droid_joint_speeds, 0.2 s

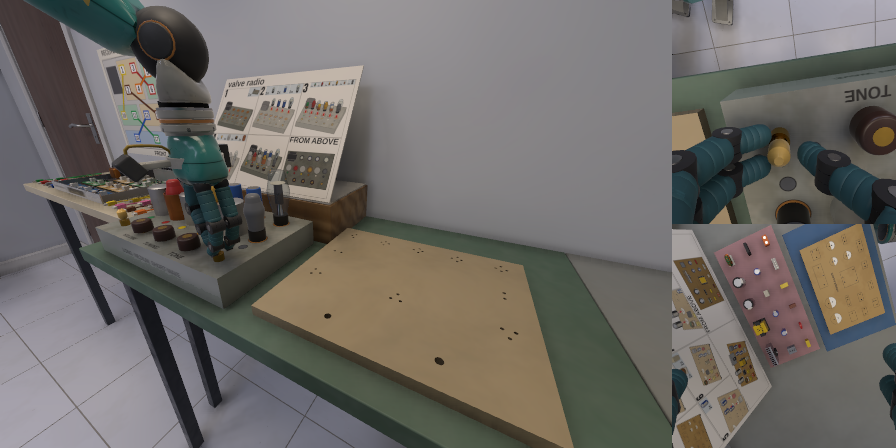R joints -26 111 70 116 -58 106 132, 297 -365 333, 0 1 -100, 0 100 1, 126, tips 0 -75 146, 12 74 147, -12 74 147. L joints 81 121 -97 136 -92 58 132, 250 433 71, 1 1 -100, -15 99 1, 17, tips 0 18 146, 12 -17 146, -12 -16 146. Torso joints 466. Base. Head 49 23. Camera 168 70 234, 61 69 -39, 75 -66 0

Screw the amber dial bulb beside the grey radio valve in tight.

[0.00, 0.00, 0.00, 0.00, 0.00, 0.00, 0.00, 0.00, 0.000, 0.000, 0.000, 0.000, 0.000, 0.000, 0.000, 0.000, 0.000, -0.07, 0.04, 0.04, -0.01, 0.06, -0.06, 1.61, 0.87, 0.000, 0.000, 0.000, 0.000, 0.000, 0.000, 0.000, 0.000, 0.000, 0.000, 0.000, 0.000, 0.00, 0.00, 0.00]
